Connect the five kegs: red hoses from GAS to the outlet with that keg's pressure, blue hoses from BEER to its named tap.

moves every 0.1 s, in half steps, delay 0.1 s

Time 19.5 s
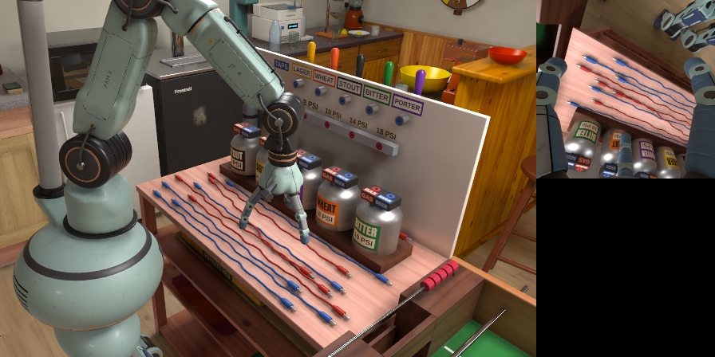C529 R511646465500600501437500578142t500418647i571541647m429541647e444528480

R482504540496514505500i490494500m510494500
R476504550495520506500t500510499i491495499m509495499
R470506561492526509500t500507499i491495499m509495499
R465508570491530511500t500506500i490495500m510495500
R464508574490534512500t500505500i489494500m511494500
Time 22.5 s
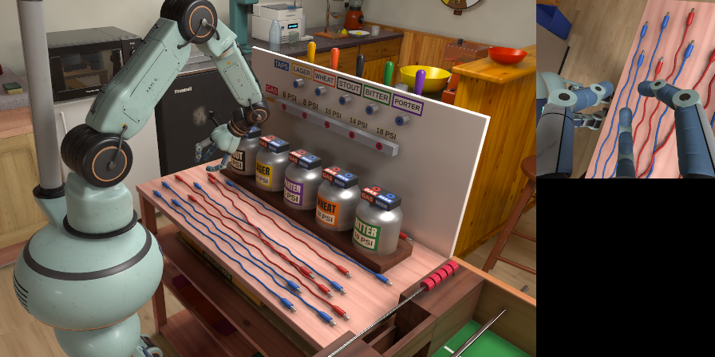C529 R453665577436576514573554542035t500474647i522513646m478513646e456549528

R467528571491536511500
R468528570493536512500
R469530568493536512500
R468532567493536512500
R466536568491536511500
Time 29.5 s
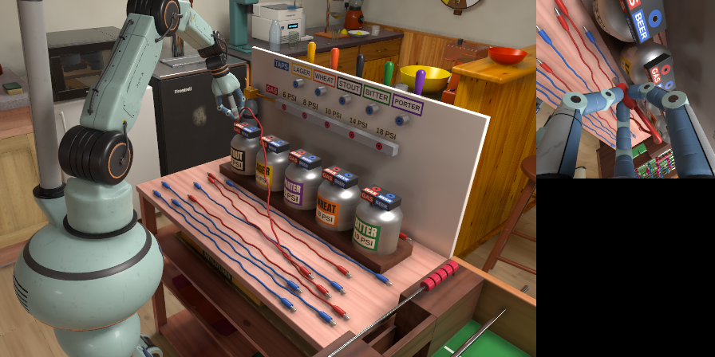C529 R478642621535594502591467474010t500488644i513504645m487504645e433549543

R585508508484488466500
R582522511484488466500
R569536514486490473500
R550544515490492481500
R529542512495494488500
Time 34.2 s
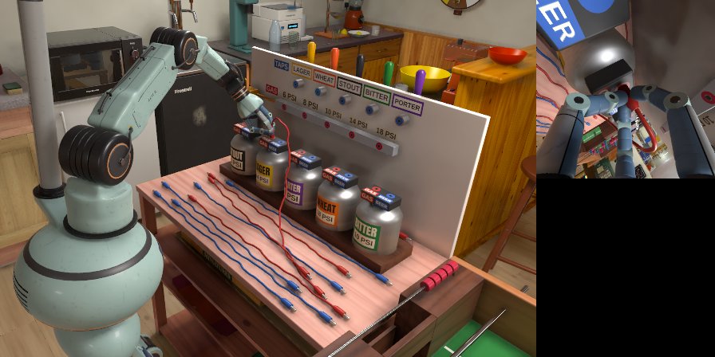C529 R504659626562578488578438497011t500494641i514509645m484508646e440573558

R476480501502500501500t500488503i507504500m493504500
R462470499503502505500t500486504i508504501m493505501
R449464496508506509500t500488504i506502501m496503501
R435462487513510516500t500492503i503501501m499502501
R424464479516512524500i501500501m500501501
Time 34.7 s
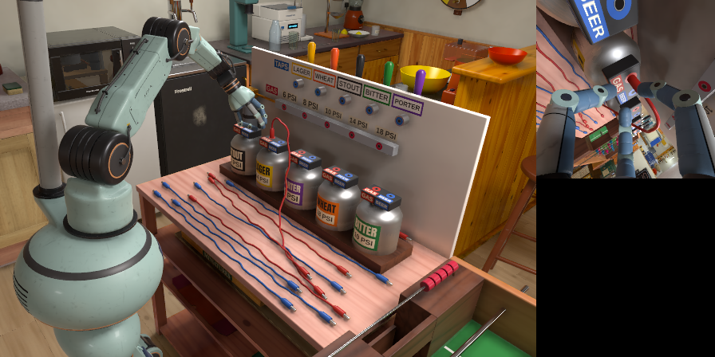C529 R492651625556582491582443491032t500477646i521513646m478512646e435563554

R426470473519514527500t500497501
R432478469521516528500
R434486466520516529500
R434492463520516529500
R433496462520516529500
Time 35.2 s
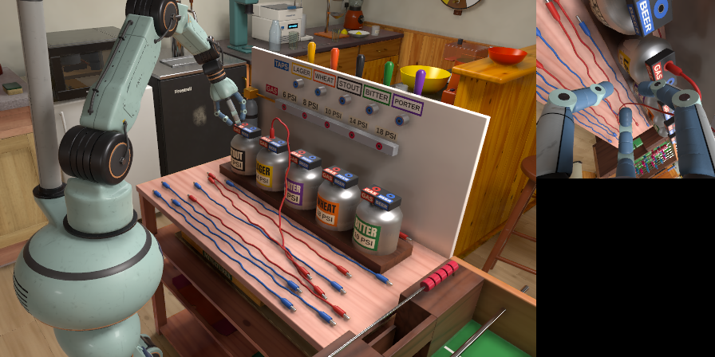C529 R472646617533594502590469470035t500474646i522513647m478513647e431546541

R433502462521516531500
R436514465521514531500
R439526470521514528500
R444544482520516529500
R452558492520516529500
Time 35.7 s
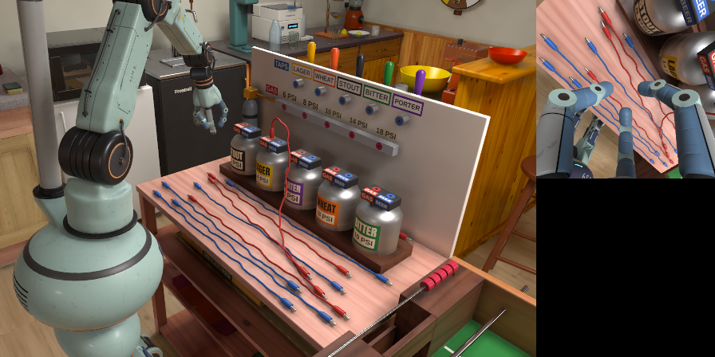C529 R454651609509598518589501454035t500474646i522513647m478513647e429538530

R467566502520514529500
R480568509521514528500
R490566512521512525500
R496560515518512523500
R499556517515510520500
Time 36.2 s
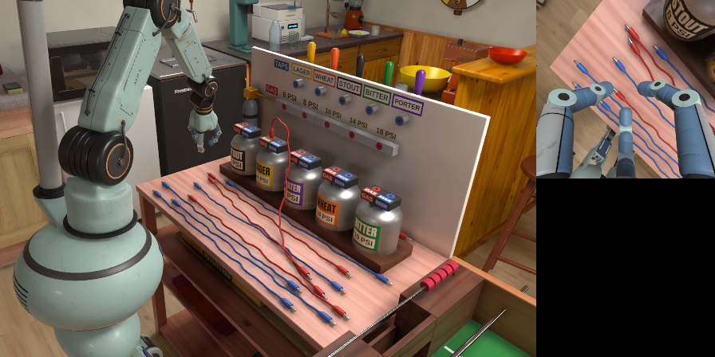C529 R448667611491594534580527446035t500474646i522513647m478513647e434542534

R502552517515510520500
R502550517516510521500
R502554520516512521500
R505562525519514524500
R510568529522514526500
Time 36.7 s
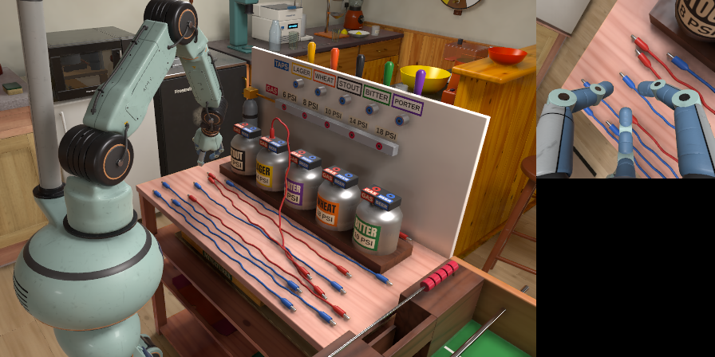C529 R448682616478585548566549444035t500474646i522513647m478513647e442553542

R514570533522516526500
R516566531522516526500
R515558528520514522500
R515548526516510518500
R513536522511508512500
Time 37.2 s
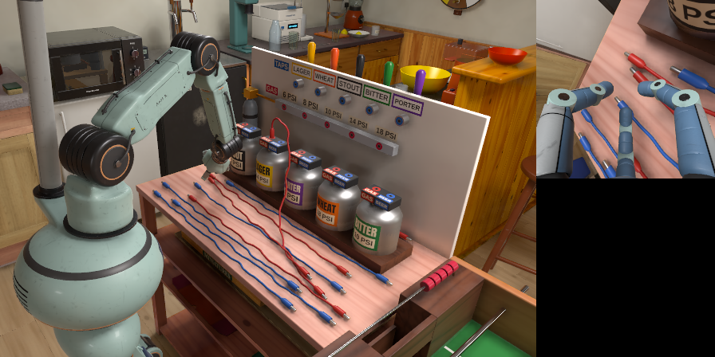C529 R452699624467568565545572447035t500474646i522513647m478513647e455574551

R509528518506504508500
R502514510
hold
R500500500
hold
R500500503t500505500i496498500m504497500
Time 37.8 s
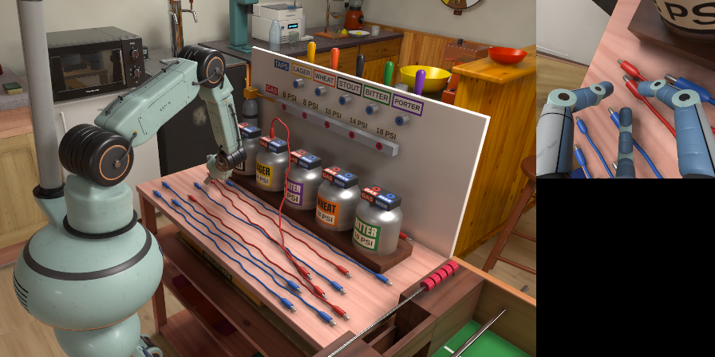C529 R453704627466564569540576449035t500474646i522513647m478513647e458583554

R497506513495500509500
R492514522490500518500t500501500i499499500m502499500
R494518516491498514500t500507497i490494496m510494496
R498516506t500501500i499499500m501500500
R498518499t500506498i493496497m507496497
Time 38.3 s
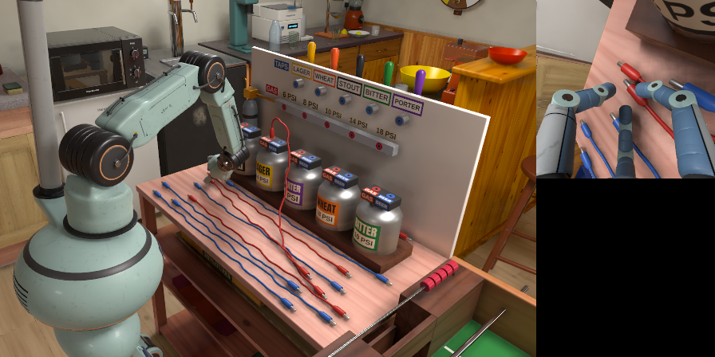C529 R452706631460564565534577446025t500479646i518510646m482510646e458588555

R495516496t500498502i503502502m497502502
R489510494t500498501
R482506490
R481506489i502502501
R482510490i501503501
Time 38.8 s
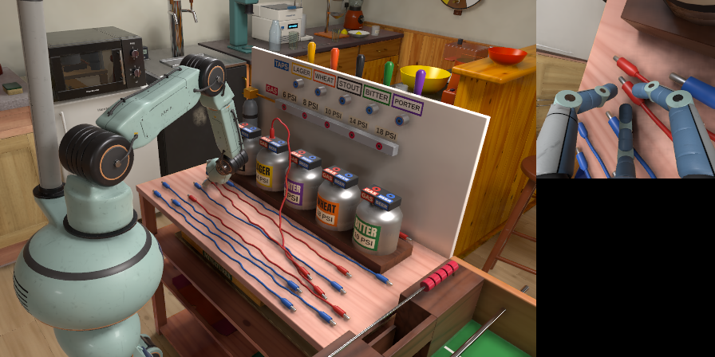C529 R449710629460564565534577446023t500480646i518507646m483510647e458589556

R488516493i500505501
R493520496i500506501
R494518498i499509502
Ri498512502m499502500
Ri498514503
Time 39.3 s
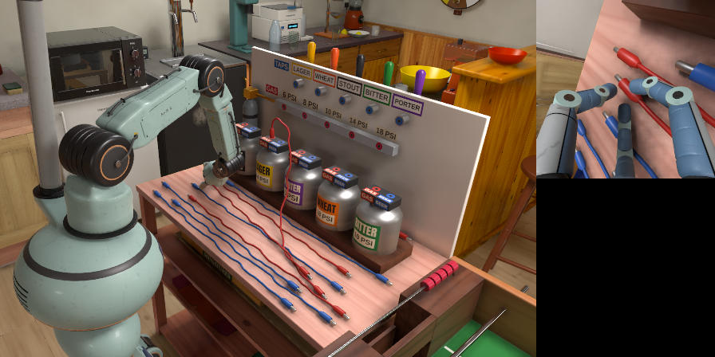C529 R448711628460564566534577446023t500479646i521502645m484507646e458590557

Ri497515503m498504501
Rt500505500i494511503m503501501
Ri494508502
Rt500505500i494507502m503500501
Rt500501500i498504500m499503501
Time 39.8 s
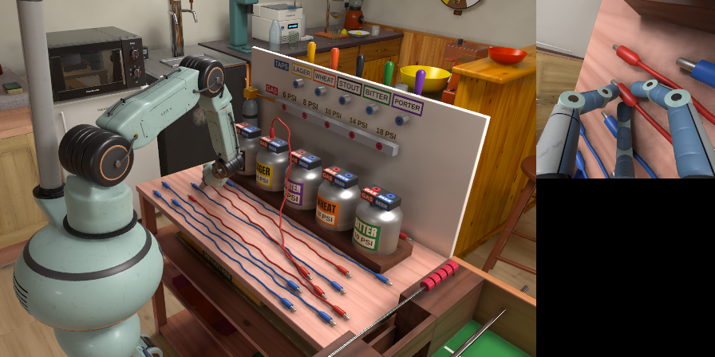C529 R447712627460564566534577446016t500484647i517505646m487505645e457591557

Rt500505498i491500497m506500498
Rt500510494i485496492m513496493
Rt500514492i481494490m517493490
Rm516494491
Rt500511494
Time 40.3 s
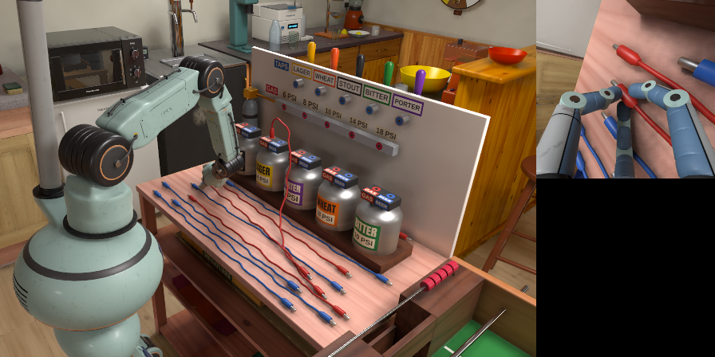C529 R447712628460564565534577446012t500487645i515504644m488504644e457591557

Ri483495492
hold
R500500500
R500494500
R502486501
R502478501t500508496i482495491m516493490
R500480500m517493490
R500484500
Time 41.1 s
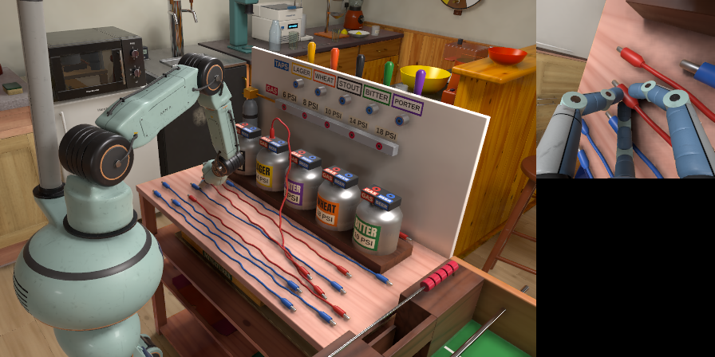C529 R447710628460564565534577445011t500488644i515504645m488505644e457588556

R500490500
hold
hold
hold
R497488495i482495491
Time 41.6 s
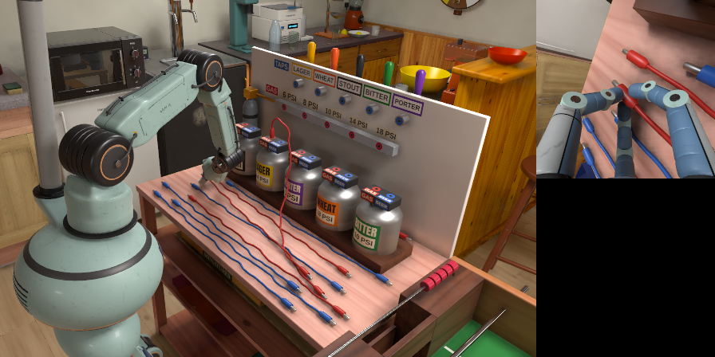C529 R447707628460564565534577445011t500488644i515504645m488505644e457586556

R493474489498500499500
R490456484497498495500
R489442475495496491500t500507497
R497424463492492485500
R503412453487488481500i482496491m518493489
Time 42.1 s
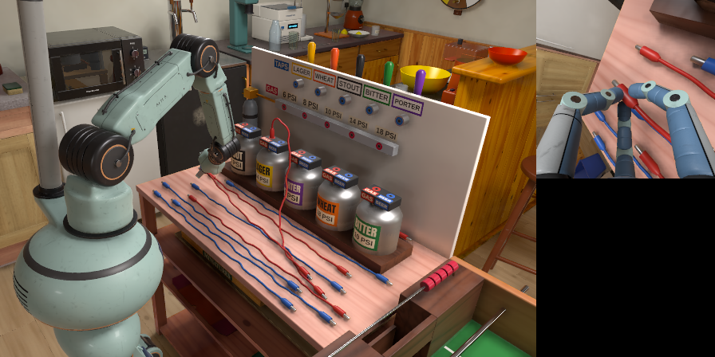C529 R446694622463569562541572444011t500488644i515504645m488505644e453571550

R512410445485488480500
R519414440485488480500
R526420438485488480500
R532422436485488477500i481496491
R537424434484488479500
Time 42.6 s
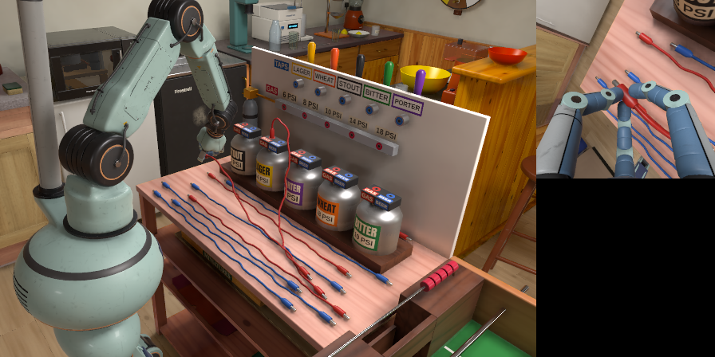C529 R451673607470581550558557441011t500488644i515505645m488505644e446550537

R541426435484488479500
R545430436484488479500
R548434436484488479500
R555438434485490477500
R561442433485490477500
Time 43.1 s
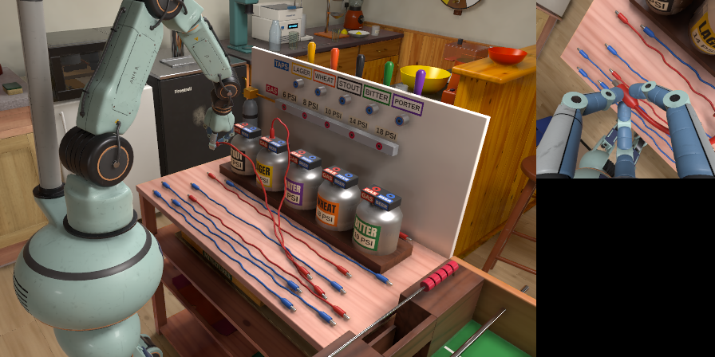C529 R464652588485592536574534443011t500488644i515505645m488505644e437532515

R569448435484488479500
R574454439484488479500
R577460442484490479500m519493488
R584464443485490477500i481496490
R587470445485488477500
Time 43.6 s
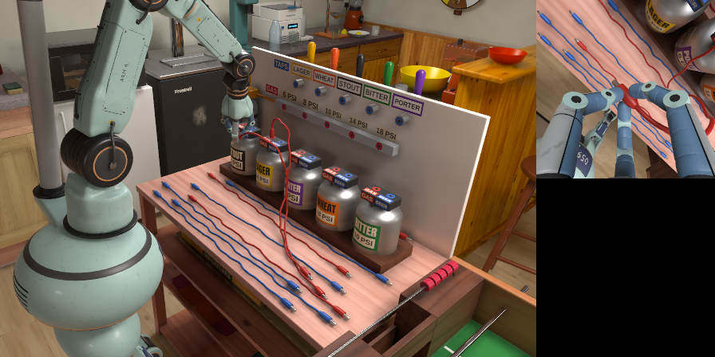C529 R485640571501597523585512448011t500488644i515505645m488505644e434528505

R590476448485488477500t500506497
R593482450485490477500
R594488453484490479500
R595492457485488477500
R597494458485488477500
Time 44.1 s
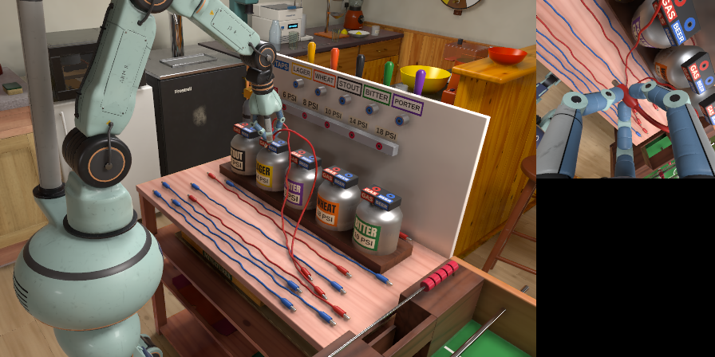C529 R510635558518598512590488458011t500488644i515505645m488505644e439529504

R599498460485490477500
R600502461485490477500
R600506464485488477500
R600506464485488477500
R603510464486490476500i480496490
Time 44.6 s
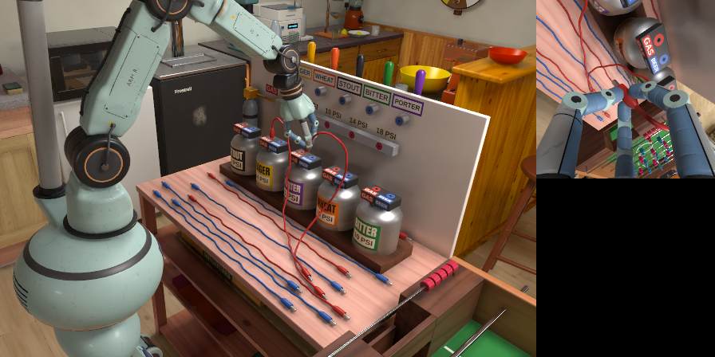C529 R534635548535594503590468469011t500488644i515505645m488505644e447533506

R602512465486490476500m520493488
R601518467485488477500t499506498
R601522469487488478500t499505498
R600530474488490477500
R596536476486490476500t499506497
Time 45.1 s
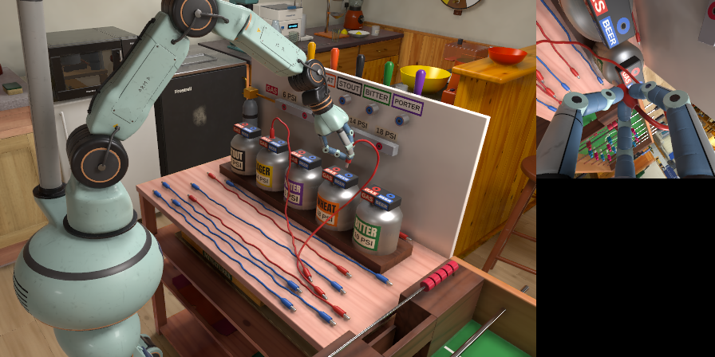C529 R562640539552585497584448483011t500488645i515505645m488505645e459541508

R580542486488490480500t499506497
R559544495493494486500t499506497
R538540501496496492500t499505497
R523530504t499505497m520493487
R512516502t499505497
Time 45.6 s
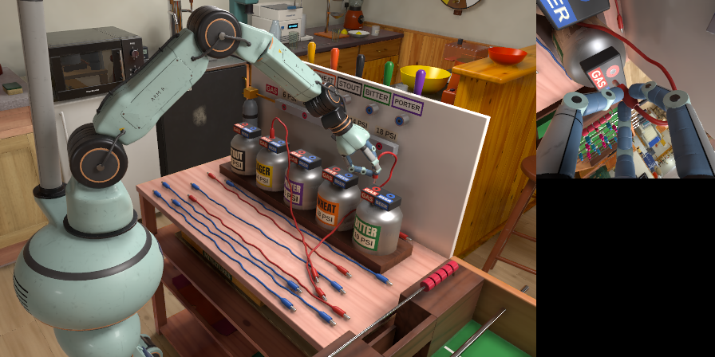C529 R579651537563578495577437493011t500488644i515505645m488505644e473554511

R504506501500500497500t499505498
Rt499505498
R500500500t499505498
Rt499505498
Rt499505498
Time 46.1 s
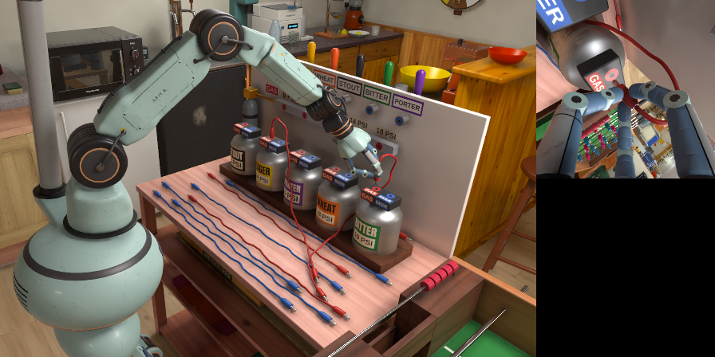C529 R579652537563577495577436493011t500488645i515505645m488505644e473554511

Rt499505498m521493487
Rt499505498
R503504497505500504500t499505498
R505508497509500505500t499505498
R508510496512500505500t499505498
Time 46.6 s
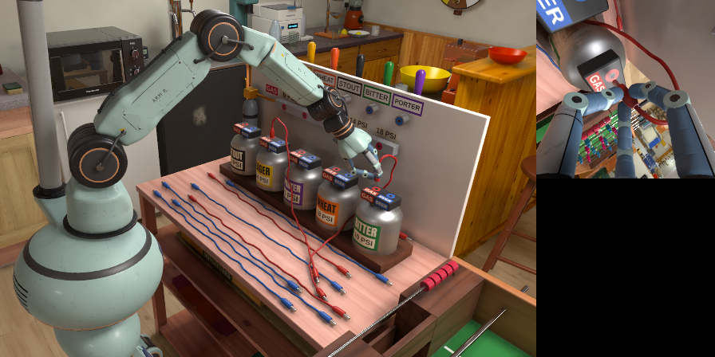C529 R580652537562578497578438491011t500488645i515505645m488505644e474555510

R507510498510500503500t499505498
R504506498506500502500t499505498
Rt499505498
R500506500t499505498
R500512500t499505497m521493486
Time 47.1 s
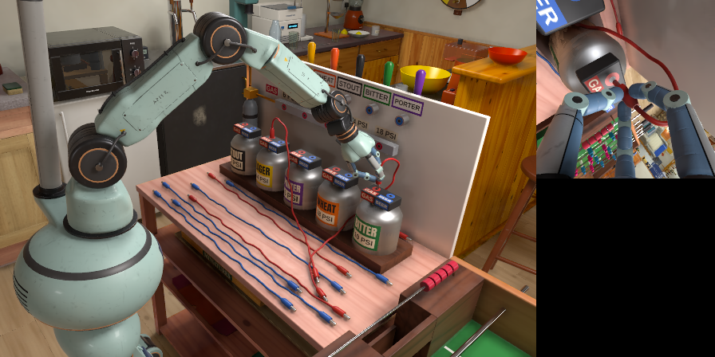C529 R581654536560580501579440488011t500488645i515505645m488505644e475555509

R500516500t499505497i480497490
R498520499t499504498m520493487
R500524500t499504498
R501522498t499504499
R501516498t499503499
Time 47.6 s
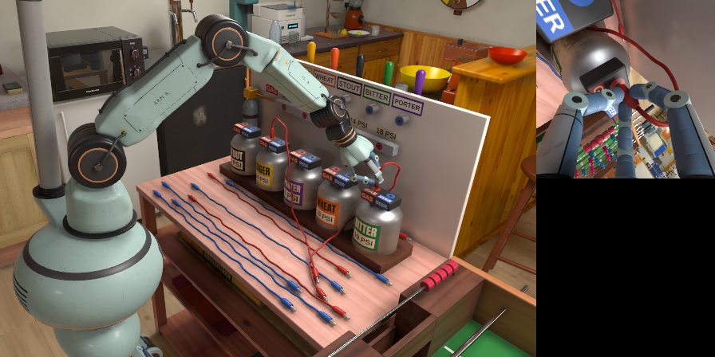C529 R581658537561580501579440488010t500489644i514506645m488506644e476557510

Rt499503499
Rt499503499
Rt499503499
Rt499506497i475492485m525489482
R501512498t499511494i470488479m530486476
R500514500t499512493i469488478m531485474
R500518500t499511493
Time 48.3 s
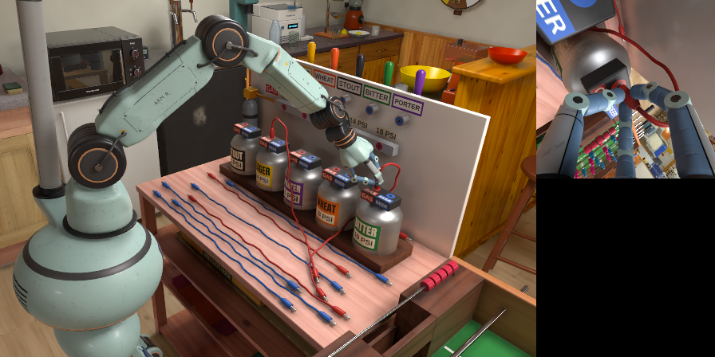C529 R580658537561579501579440488010t500490644i514506645m489506644e476557510

R500524500t499510494
R501528498t499510495i470489480m530486477
R501530498t500515490i472486481m525485482
R501530498
Rm525484481
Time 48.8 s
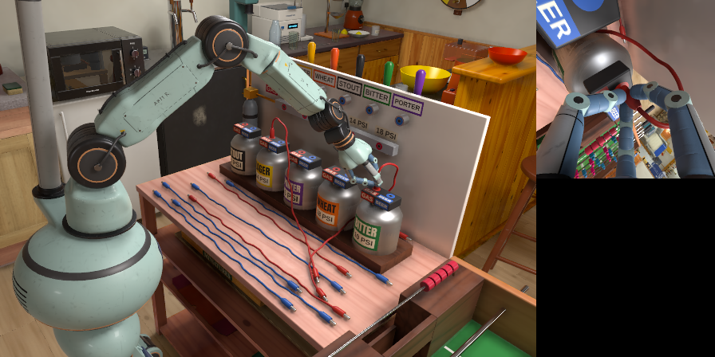C529 R580660537561579501579439488008t500493643i514507644m489507644e477558510

hold
hold
R498508499t500510494i479489488m519488488
R496498499t500503498i493496497m506496497
R496498499t500498500i501501500m499501500
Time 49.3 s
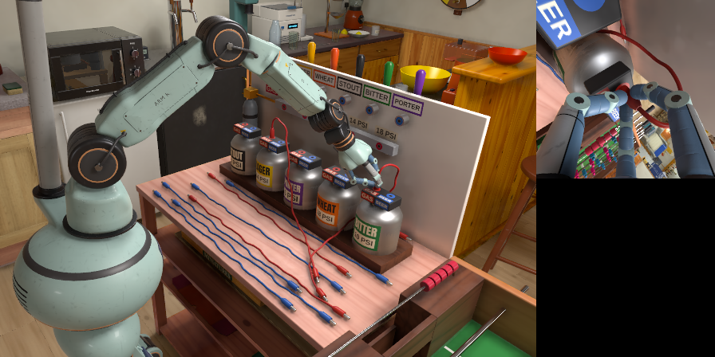C529 R580659537561579501579440488008t500494642i515507645m488508645e477557510

R496498499t500496501i502502500m498502500
R487490500499500502500t500492501i504503499m496503499
R477480499499498502500t500487503i507505500m492504500
R463468495495494503500t500487503i507505501m492503501
R452458492490490509500t500490503i503503502m494502502
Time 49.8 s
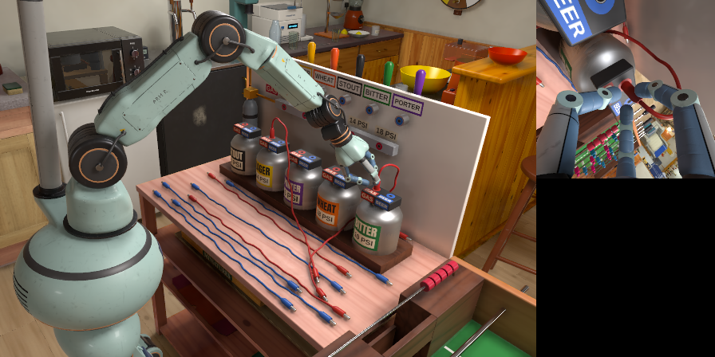C529 R576656536560580501580441489025t500483644i521511645m482511645e474555509

R446458484483484514500
R445462478480478517500t500497501
R451468475478476520500
R456474471478476520500
R460480470476474519500
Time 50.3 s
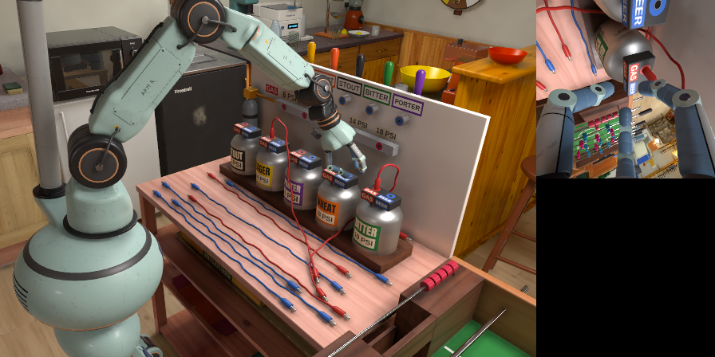C529 R562646531549587496587452514035t500475646i523513647m478513646e464544506

R461482465476474519500
R461488462476476519500
R461492462476476519500
R463502464476476519500
R464512465478478520500
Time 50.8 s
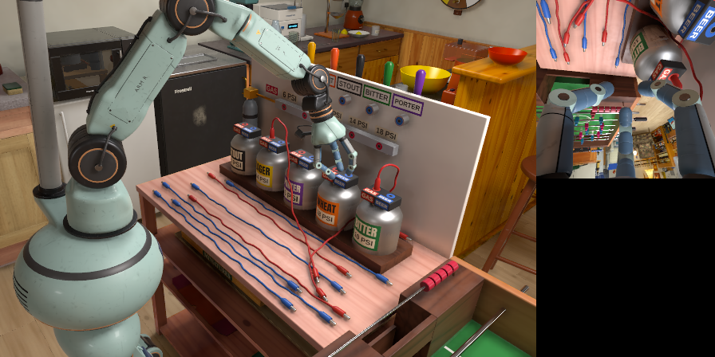C529 R550643520534593485586476546035t500475646i523513647m478513646e459539502

R467524467478478520500
R471534473476476519500
R475542480476476519500
R480548486476476519500
R485554490476476519500
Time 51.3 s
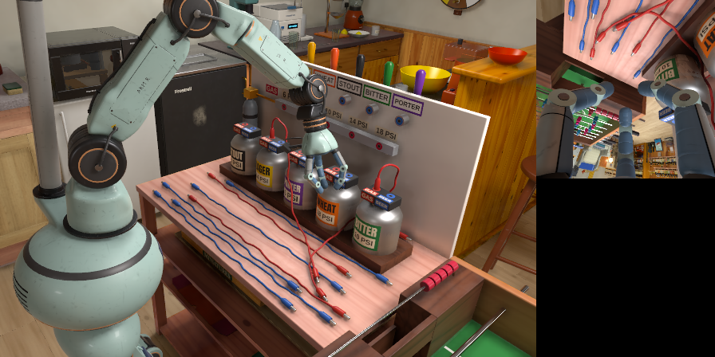C529 R542651513523594473576501565035t500475646i523513647m478513646e461541503

R488556493477476518500
R491556495477476518500
R493556496477476518500
R494556498476476519500
R494556498476476519500
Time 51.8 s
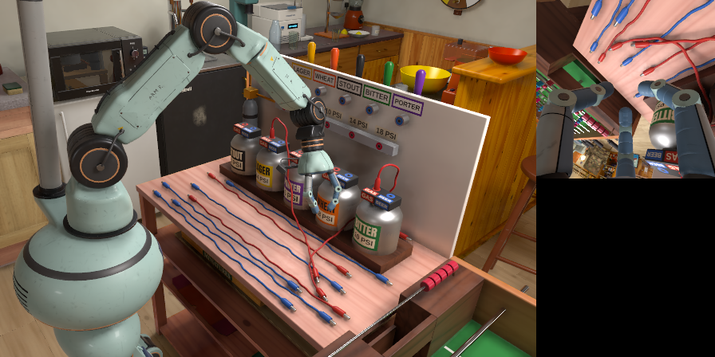C529 R539667511514588455554531578035t500475646i523513647m478513646e471553512

R494556498477476518500
R495558496477474518500
R495558496477474518500
R497556497477476518500
R498556496477476518500
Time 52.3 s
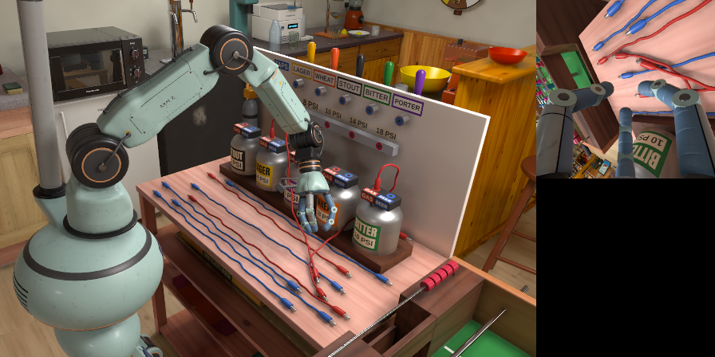C529 R537683509512579440528555578035t500475646i523513647m478513646e479567520

R497558495477476518500
R498558493477476518500
R499556494477476518500
R499550494482478516500
R499542494484482513500
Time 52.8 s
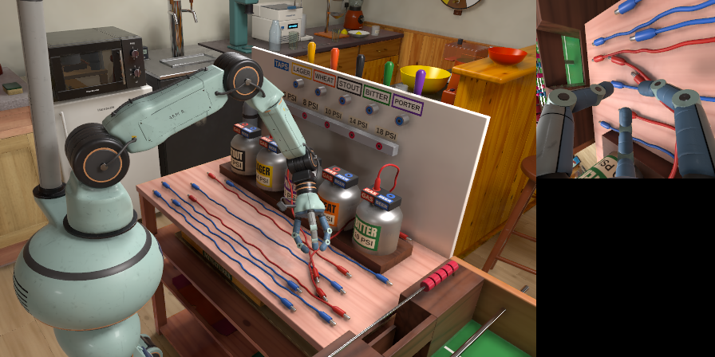C529 R537697507514568428503572569035t500475646i523513647m478513646e484581525

R501536493489488507500
R501530493495494503500
R500516497
hold
R500500500500500500500
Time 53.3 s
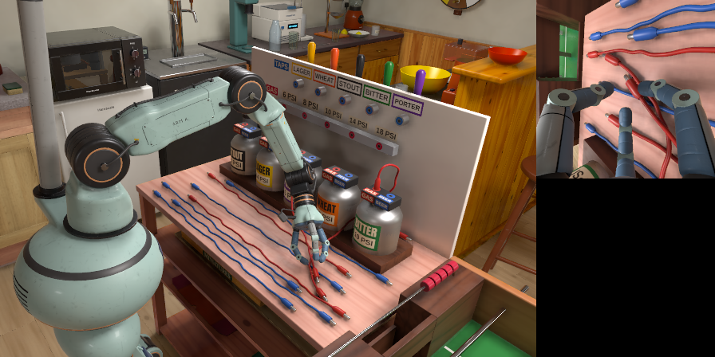C529 R537704506516564425494576564035t500475646i523513647m478513646e486590528

R500500500
R500504497t500504500i495497500m504498500
R503516487500502500500
R506528477499506502500
R505528481t500506498i491495496m509495497
R504526493t500499500i499499499m500499500
